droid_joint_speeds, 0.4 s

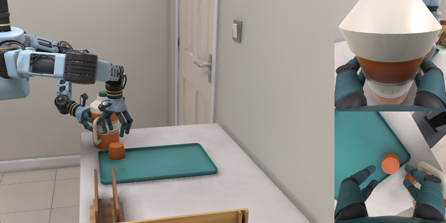R joints 95 53 -110 116 85 -75 -66, 416 -193 114, -1 0 -100, -63 78 0, 60, tips 19 -38 131, 19 38 131, -19 38 131, -19 -38 131. L joints 74 33 -132 118 -53 -53 -146, 402 -37 97, 63 -75 -21, -77 -64 0, 105, tips 19 61 131, 19 -61 131, -19 -60 132, -19 60 131. Torso joints 706. Base. Camera 72 -1599 663, 35 88 -31, 93 -37 0

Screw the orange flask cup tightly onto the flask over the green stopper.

[0.01, -0.02, -0.08, -0.02, -0.02, 0.07, -0.08, 0.46, 0.000, 0.000, 0.000, 0.000, 0.000, 0.000, 0.000, 0.000, 0.000, 0.000, 0.000, 0.000, 0.02, 0.01, 0.00, 0.03, 0.02, 0.00, -0.02, 0.19, 0.000, 0.000, 0.000, 0.000, 0.000, 0.000, 0.000, 0.000, 0.000, 0.000, 0.000, 0.000, -0.008, 0.000, 0.000, 0.000]
